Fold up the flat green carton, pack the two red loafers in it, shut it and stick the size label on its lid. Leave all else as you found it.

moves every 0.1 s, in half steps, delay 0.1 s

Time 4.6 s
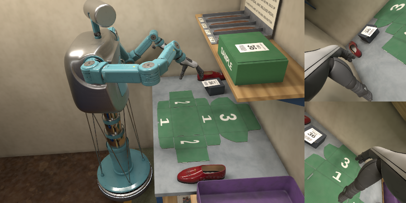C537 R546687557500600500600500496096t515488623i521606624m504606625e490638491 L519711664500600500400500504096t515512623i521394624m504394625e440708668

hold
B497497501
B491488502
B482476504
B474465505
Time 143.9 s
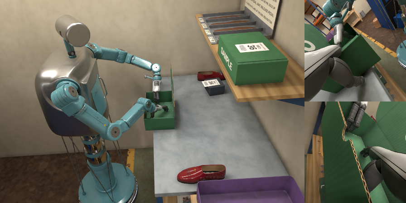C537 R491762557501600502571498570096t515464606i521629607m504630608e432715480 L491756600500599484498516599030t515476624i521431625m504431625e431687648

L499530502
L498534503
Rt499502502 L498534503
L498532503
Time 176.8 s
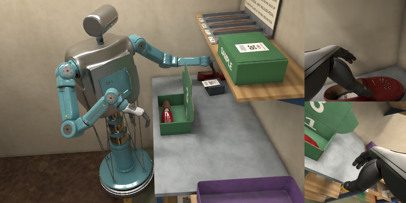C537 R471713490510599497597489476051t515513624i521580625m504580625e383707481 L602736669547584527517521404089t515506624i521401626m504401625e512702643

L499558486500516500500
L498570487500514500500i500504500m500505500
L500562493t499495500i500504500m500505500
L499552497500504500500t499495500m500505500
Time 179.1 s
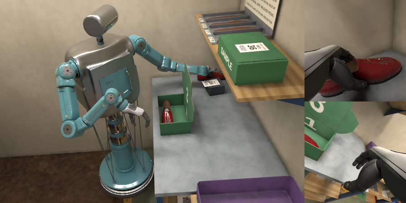C537 R471713490510599497597489476051t515513624i521580625m504580625e383707481 L602754667549584522508521403052t515489624i521422625m504421625e509707640

L500468500e499492518
L500448500
L500430500
L500418500
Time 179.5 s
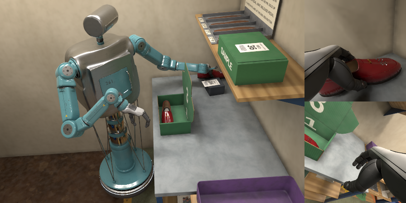C537 R471713490510599497597489476051t515513624i521580625m504580625e383707481 L602749667549584522508521403052t515488624i521422625m504421625e508705643

L500414500
L500420500
L500450500
L500478500
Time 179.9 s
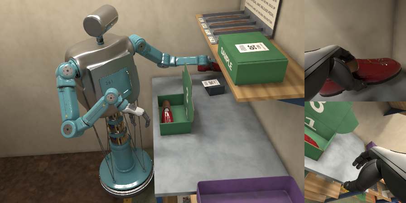C537 R471713490510599497597489476051t515513624i521580625m504580625e383707481 L602730667549584522508521403052t515488624i521422625m504421625e509702647

hold
hold
L500500500
B500497502
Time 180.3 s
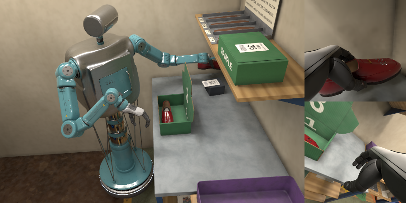C537 R471713490510599497597489476051t515513624i521580625m504580625e383707481 L602729667549584522508521403052t515488624i521422625m504421625e509702647

B500487507
B500474514
B499461520
B499450525
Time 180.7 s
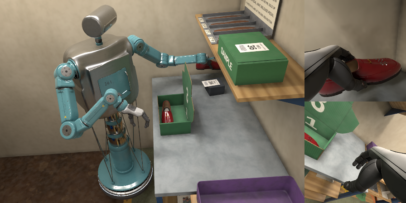C537 R469713488510599497597489479051t515513624i521580625m504580625e381707477 L596730668548584523510521403052t515488624i521422625m504421625e503702645

B500443530
B500439532
B500438533
B500441531
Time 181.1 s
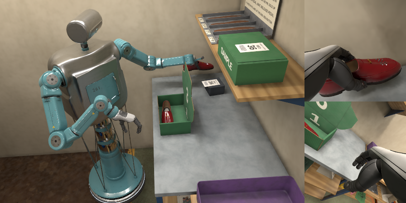C537 R458713477510599498599489487051t515513624i521580625m504580625e372707459 L570730667546584527518521404052t515488624i521422625m504421625e480702637

B500447528
B500456524
B500466518
B499479511
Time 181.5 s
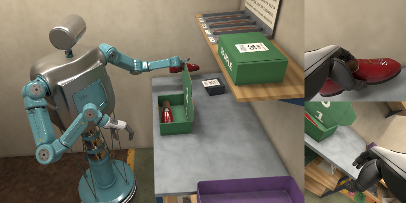C537 R449713465511599499599489495051t515513624i521580625m504580625e365707440 L544729664544584531526521406052t515488624i521422625m504421625e457702627

hold
hold
hold
hold
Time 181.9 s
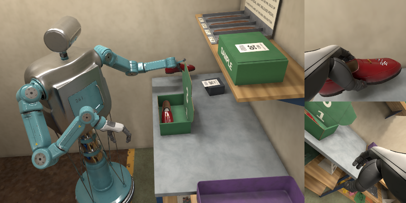C537 R447713463511599499599489497051t515513624i521580625m504580625e363707436 L538729664543584532528521406052t515488624i521422625m504421625e451702624

hold
hold
hold
hold
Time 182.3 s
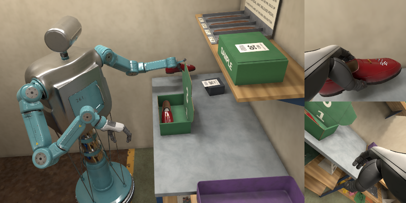C537 R447713463511599499599489497051t515513624i521580625m504580625e364707436 L538730664543584532528521406052t515488624i521422625m504421625e452702625

hold
L492492498492512493500
L484486495484524488500
L472484488481530484500t503466492i499520496m501510498
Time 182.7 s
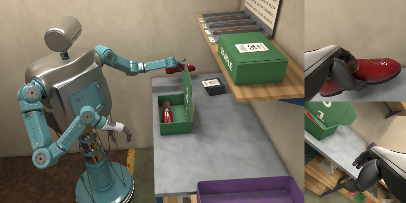C537 R448713463511599499599489497051t515513624i521580625m504580625e364707436 L538729663545584529526519405052t515488624i521422625m504421625e450703625

L463488480482530483500
L455496473487532483500
L450500466490534485500e402516509
L446502458493534484500e397512504
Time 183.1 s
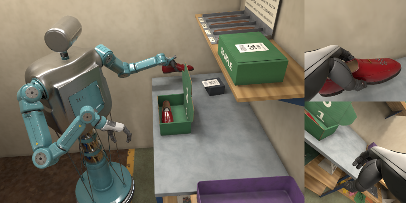C537 R447713463511599499599489497051t515513624i521580625m504580625e364707436 L531727659559581507505505400052t515488624i521421625m504421625e433707629

L444504450493534484500e396508499
L443508443495534485500e397502493
L445508437498536487500e401494490
L447508429501536487500e407490489
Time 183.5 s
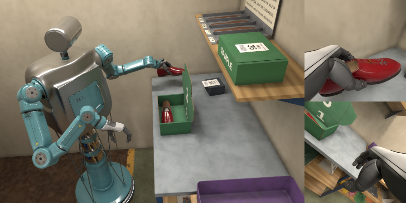C537 R447713463511599499599489497051t515513624i521580625m504580625e364707436 L520728648567574488481501402051t515488624i521421625m504421625e412709629

L450508424501536487500
L456506418503536488500
L463504413504538489500
L471502408506538490500
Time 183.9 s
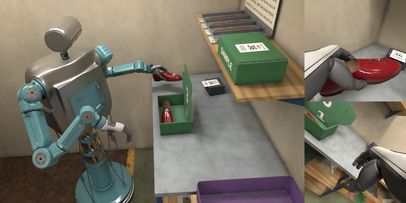C537 R447713463511599499599489497051t515513624i521580625m504580625e364707436 L510729632568568472456506410051t515488624i521421625m504421625e394706626

L477500405508538491500e469482500
L485496400510536492500e485486505
L494494396510536494500
L503490393512536495500
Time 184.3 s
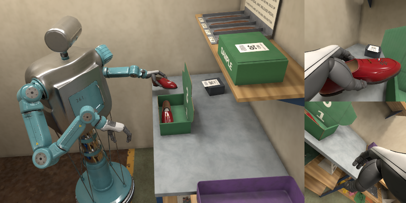C537 R447713463511599499599489497051t515513624i521580625m504580625e364707436 L505729608562566457433516428051t515488624i521421625m504421625e387703625

L511488392512536495500
L519484393514534497500
L528482394514534499500
L536480396513532501500
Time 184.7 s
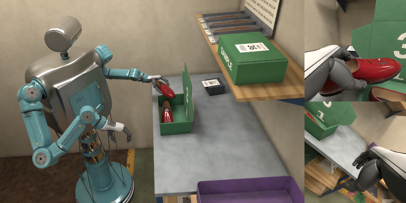C537 R447713463511599499599489497051t515513624i521580625m504580625e364707436 L506727588553568450419523446051t515488624i521421625m504421625e393706627

L540480398515532502500e616508520
L546480399516530505500e633502514
L550482404518530509500e645492507
L548488419518526513500e640482499
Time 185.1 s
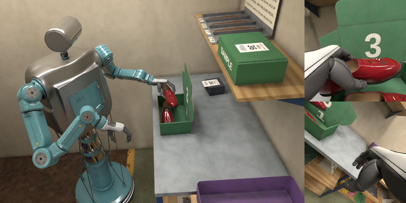C537 R447713463511599499599489497051t515513624i521580625m504580625e364707436 L514723566540575447409527468051t515488624i521421625m504421625e417708630

L540494437518522513500
L523498465511514509500
L509498489
hold
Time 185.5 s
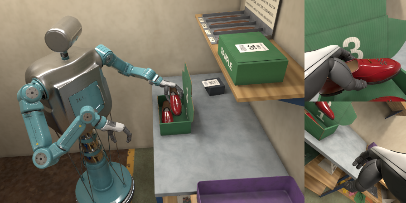C537 R448713463511599499599489497051t515513624i521580625m504580625e364707436 L522723553525584452403521486051t515488624i521421625m504421625e441704629

hold
hold
hold
hold
L499498502
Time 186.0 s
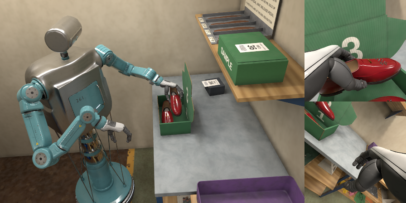C537 R447713463511599499599489497051t515513624i521580625m504580625e364707436 L522723553525584452403521486051t515488624i521421625m504421625e441704629

L499498502
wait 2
L507530500
L514562499
L515576502
